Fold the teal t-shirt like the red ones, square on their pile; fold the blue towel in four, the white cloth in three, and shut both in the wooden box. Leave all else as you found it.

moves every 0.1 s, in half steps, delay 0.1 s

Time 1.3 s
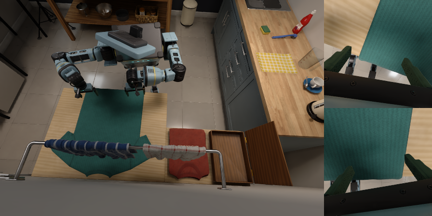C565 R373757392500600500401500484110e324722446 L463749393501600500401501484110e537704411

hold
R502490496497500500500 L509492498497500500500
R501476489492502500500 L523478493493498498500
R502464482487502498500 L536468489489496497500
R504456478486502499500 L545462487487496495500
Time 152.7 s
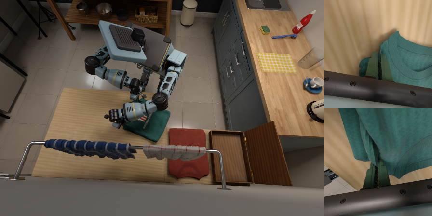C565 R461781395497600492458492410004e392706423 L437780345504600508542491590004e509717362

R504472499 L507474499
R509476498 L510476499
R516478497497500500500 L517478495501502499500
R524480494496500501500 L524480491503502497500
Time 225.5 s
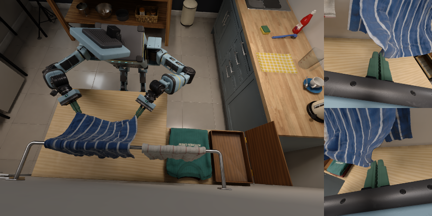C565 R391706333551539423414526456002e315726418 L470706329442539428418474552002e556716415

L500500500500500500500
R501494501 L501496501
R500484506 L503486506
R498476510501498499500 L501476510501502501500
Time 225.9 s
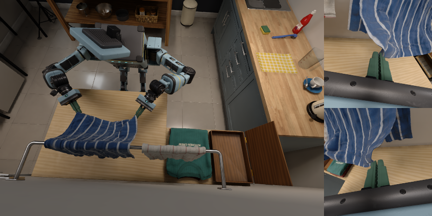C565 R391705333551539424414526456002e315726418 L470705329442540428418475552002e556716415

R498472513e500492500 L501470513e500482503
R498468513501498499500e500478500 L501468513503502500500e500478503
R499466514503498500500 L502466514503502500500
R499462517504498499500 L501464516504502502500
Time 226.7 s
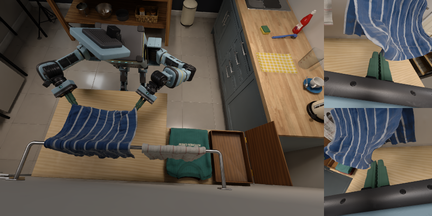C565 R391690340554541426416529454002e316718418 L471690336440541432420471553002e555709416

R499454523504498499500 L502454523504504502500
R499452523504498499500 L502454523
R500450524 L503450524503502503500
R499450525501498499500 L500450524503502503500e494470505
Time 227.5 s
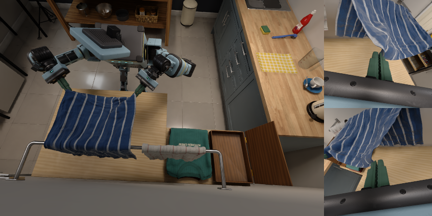C565 R390671349557542430418532452002e319706418 L472671346436542436423468555002e552699417

R500446530497498500500e507464507 L501446528499502501500
R500446530499498499500 L501446531
R500448530499498499500 L503448530499502501500
R503450530499498499500 L503448530497502503500
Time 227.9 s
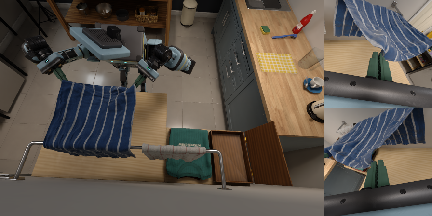C565 R390658356559540430419532450002e320699419 L472658353435541436424468557002e550694418

R501450531499498499500 L501448531
R503452533499498499500 L501452531500502503500
R500454533499498499500 L501452531
R501454534 L501454531499502501500e485482498
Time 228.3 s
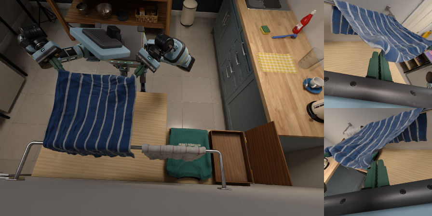C565 R391647363560539430420532449002e323692421 L473647359434540437425468558002e548689419

R501456534497498500500 L503458533e483484496
R501460534 L503460533e483484496
R501462534500500500500 L501460534e480482496
R501462537 L500462535e478484493
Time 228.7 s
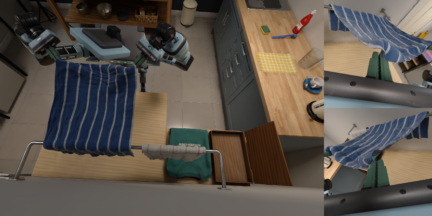C565 R391638370561538431421532448002e325686423 L473638366433539437426468559002e545685419

R503464536 L501466534e480484496
R501466534 L501466534
R501470534 L501468534
R501472534 L501470534
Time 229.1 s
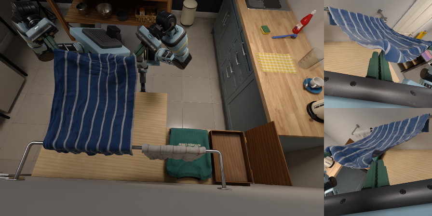C565 R391630378561538431421532448002e327680426 L474630374433539437426468559002e541680418

R503472533 L501472531
R503474530 L503474530
R503478527 L501478528
R502480526 L500480527
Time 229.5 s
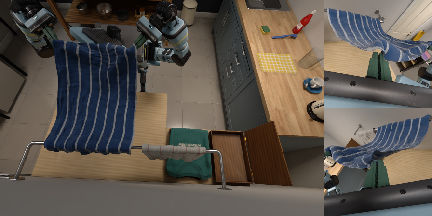C565 R392625385561538431421532448002e329675428 L474624381433539437426468559002e539676421

R500482524 L500480524
R501486518 L501486518
R501494510 L501494510
hold
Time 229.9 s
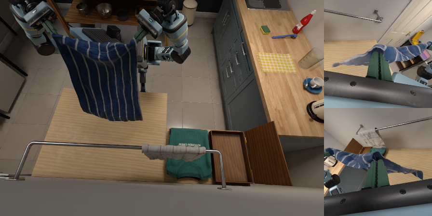C565 R392621389561538431421532448002e330672430 L474621385433539436425468559002e538673423

hold
hold
hold
hold
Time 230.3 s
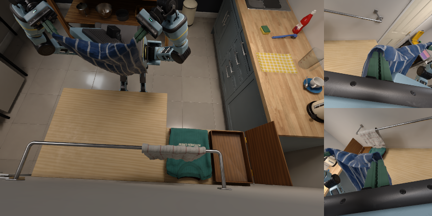C565 R392621389561538431421532448002e330672430 L474621385433539437426468559002e538673423

hold
hold
hold
hold
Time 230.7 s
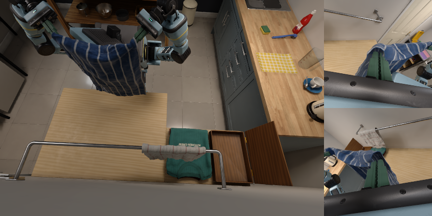C565 R392621389561538431421532448002e330672430 L474621385433539436426468559002e538673423

hold
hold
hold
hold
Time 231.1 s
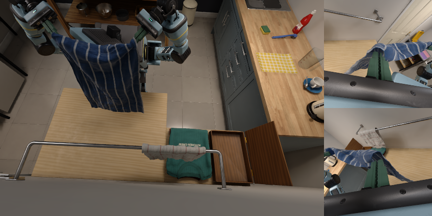C565 R392621389561538431421532448002e330672430 L474621385433539436426468559002e538673423

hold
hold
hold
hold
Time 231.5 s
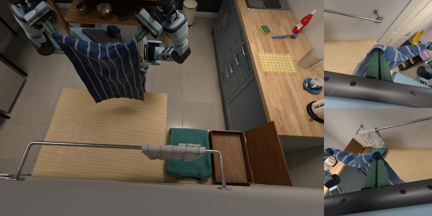C565 R392621389561538431421532448002e330672430 L474621385433539436426468559002e538673423

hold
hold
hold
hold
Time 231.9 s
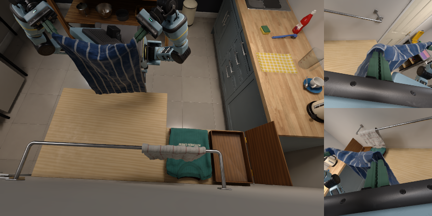C565 R392621389561538431421532448002e330672430 L474621385433539436426468559002e538673423

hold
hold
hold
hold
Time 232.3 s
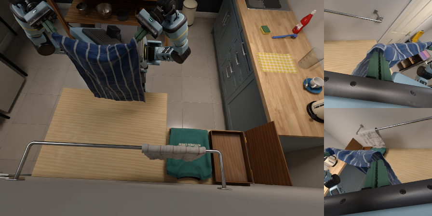C565 R392621389561538431421532448002e330672430 L474621385433539436426468559002e538673423

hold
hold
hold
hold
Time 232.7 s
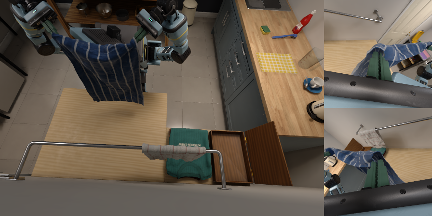C565 R392621389561538431421532448002e330672430 L474621385433539436426468559002e538673423

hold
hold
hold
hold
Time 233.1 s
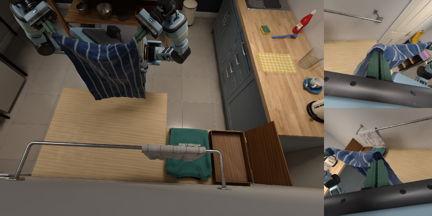C565 R392621389561538431421532448002e330672430 L474621385433539436426468559002e538673423

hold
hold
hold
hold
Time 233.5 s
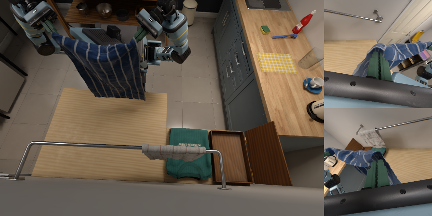C565 R392621389561538431421532448002e330672430 L474621385433539436426468559002e538673423

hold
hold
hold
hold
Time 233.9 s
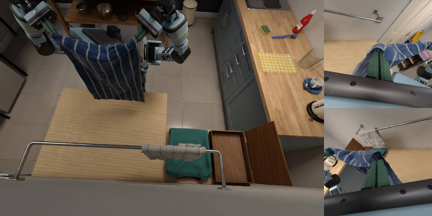C565 R392621389561538431421532448002e330672430 L474621385433539436426468559002e538673423

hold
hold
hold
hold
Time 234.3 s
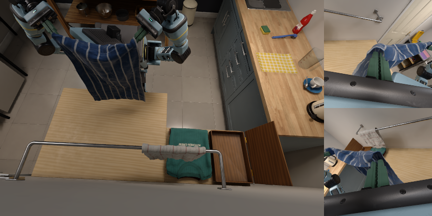C565 R392621389561538431421532448002e330672430 L474621385433539436426468559002e538673423

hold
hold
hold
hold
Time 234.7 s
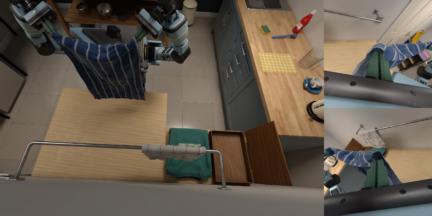C565 R392621389561538431421532448002e330672430 L474621385433539436426468559002e538673423

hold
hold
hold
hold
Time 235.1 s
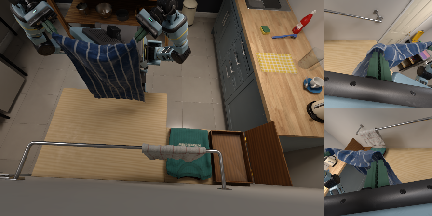C565 R392621389561538431421532448002e330672430 L474621385433539436426468559002e538673423

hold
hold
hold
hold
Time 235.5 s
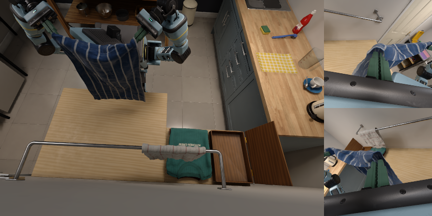C565 R392621389561538431421532448002e330672430 L474621385433539436426468559002e538673423

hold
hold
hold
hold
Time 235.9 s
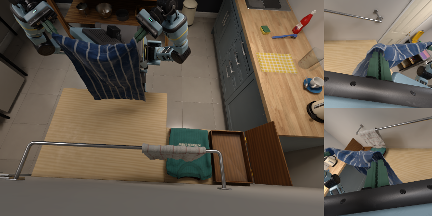C565 R392621389561538431421532448002e330672430 L474621385433539436426468559002e538673423

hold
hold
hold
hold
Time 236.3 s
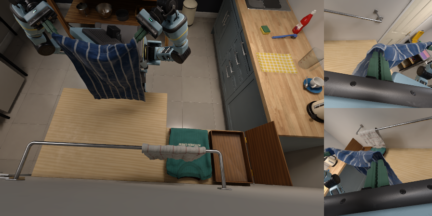C565 R392621389561538431421532448002e330672430 L474621385433539436426468559002e538673423

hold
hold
R499512499 L500512500
R499524499 L501524499501502501500
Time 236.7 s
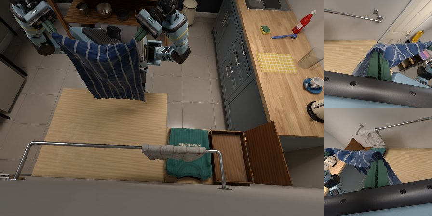C565 R392622389561538431421532448002e330672430 L474621385433539436426468559002e538673423

R497530497503500500500 L503532497
R496532496e480520499 L503534497503500500500
R497536494503500500500 L503534497503500500500
R495536494 L502534493e523524498
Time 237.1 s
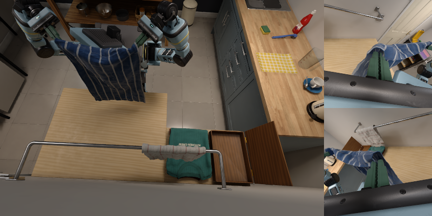C565 R391628388561539431421533449002e327676429 L475628385433539437426467559002e542678422

R498536491503500500500 L502536490503500500500
R496536490503500500500 L503538489
R496536487504500499500 L502538487503502500500
R495536483 L501536483503502500500
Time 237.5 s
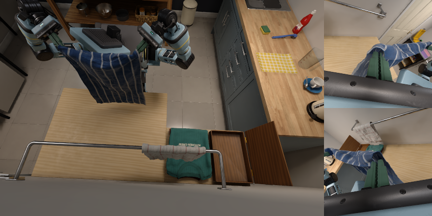C565 R391636386561540432421534449002e322682428 L475636383433540438426466558002e546683421

R497536476503500500500 L501536477503500500500
R496536469504500502500 L500536470503500500500
R496534463506498500500 L500536465504500499500
R496534460 L499536460504500499500
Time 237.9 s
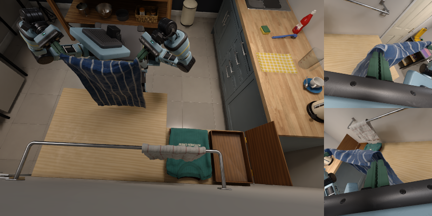C565 R390643382561542433421535450002e320687426 L475643378432541439427465558002e549689419

R495536459503500500500 L499536457506500500500
R496536457503502500500 L499538457
R498538459504500499500 L501538459503500500500
R498540459504500499500 L499540460503498500500
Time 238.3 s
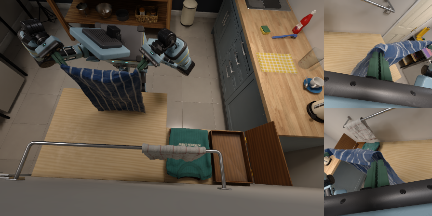C565 R389652372561544434421537451002e319693423 L475652368432544441427463557002e549694416

R496538460503500500500e493522495 L499540460503498500500e506522495
R496540460503500500500 L498540459503500500500e504518496
R498540459503500500500 L499540460503500500500
R498542456503500500500 L499542457503500500500
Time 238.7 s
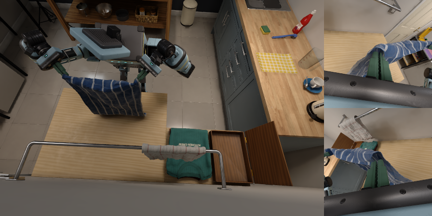C565 R388661363562545436421538452002e318698422 L475660359432545442426462556002e550699415

R499540457503500500500 L498542456504500499500
R498542459503500500500 L498542456504500499500
R498540459504500499500 L496540457503500500500
R499538460 L498538462503500500500
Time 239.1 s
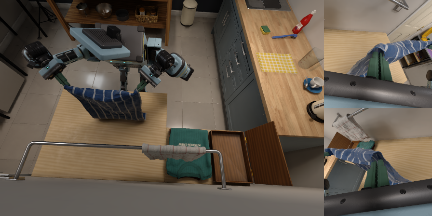C565 R388669354562547437421539452002e318704419 L474669350433547443426460555002e549704412

R500524476 L498524477
R499508490 L499508493
R499498501
hold
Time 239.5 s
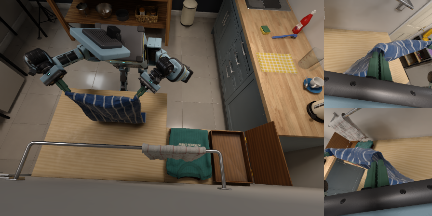C565 R388674349562547437421540453002e319707418 L474674346432547443426460554002e549707411

hold
hold
R499516482503500500500 L499516482
R499534466 L497534464503500500500
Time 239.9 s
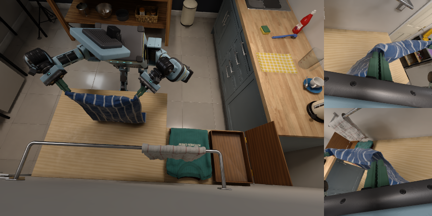C565 R388674350562547437421540453002e319707418 L474674346433547443426460554002e549707411

R499544455503500500500 L497546455
R497542455503502500500e503514494 L498542456503500500500
R498540459503502500500 L498540459503500500500
R498538462503500500500 L499540460503500500500
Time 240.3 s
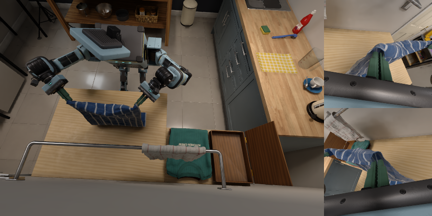C565 R387683340561549438421541454002e320711416 L473683336432549445426459554002e547711409

R498540459 L498540459503500500500
R499540457501500499500 L498540459
R499538460501500499500 L499538460503498500500e492508491
R498538462503500500500 L498538462
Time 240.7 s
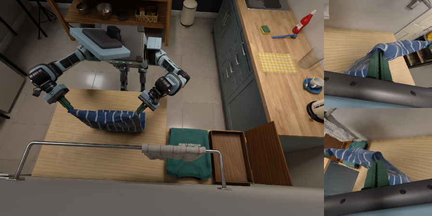C565 R387691331562550439421542455002e322714413 L473691328432550446426458553002e544715406

R499534463 L497536464503500500500
R499536463503500500500 L499538463
R496534463 L499536463503500500500
R497532464 L497534464
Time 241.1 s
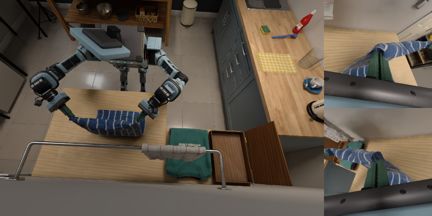C565 R387699323562551440421543455002e325718411 L472699319432551447426456552002e541717404

R499532466501502499500 L499532466501500499500
R499532469503502500500 L499532469
R500530470503500500500 L499530469503498500500
R497528470 L500528470
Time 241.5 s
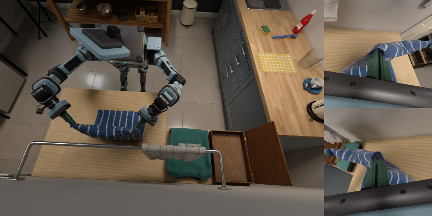C565 R386705317562552441421544456002e329720408 L472705313432552447426456552002e537719401

R499528472 L499528472
R498526474 L498526474501500499500
R500524476503500500500 L498524477
R500522476 L498522477
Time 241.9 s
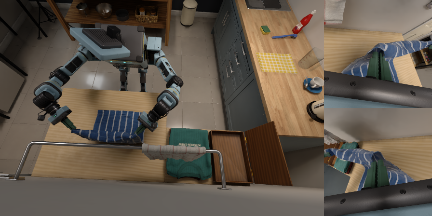C565 R386712310562552441421544457002e332722406 L472712306433553448426456551002e533721399

R500518479 L500522479501500501500
R499518482 L499518482
R498510489 L499510490
hold
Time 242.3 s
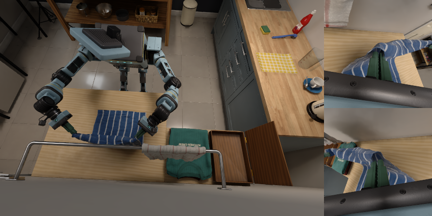C565 R386716306562553442422545457002e336722404 L471716302432553448426455550002e530722397

hold
hold
L501500499
hold
